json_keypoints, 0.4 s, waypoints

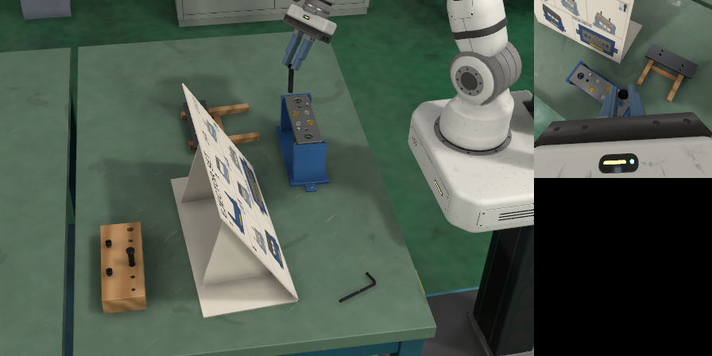R 402 -260 1059, 48 35 -80, 58 -81 0, 16. Base. Camera 807 1393 2195, -16 -74 -66, -98 20 1
{"arm": {"points": [344.3, -301.6, 1155.3, 391.7, -245.3, 1058.8, 412.9, -274.9, 1058.8]}, "base": [0.0, 0.0, 0.000]}

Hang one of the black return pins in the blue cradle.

{"arm": {"points": [326.4, -297.3, 1138.7, 379.7, -249.1, 1042.1, 390.8, -265.7, 1042.0]}, "base": [-0.1, 0.0, 0.000]}
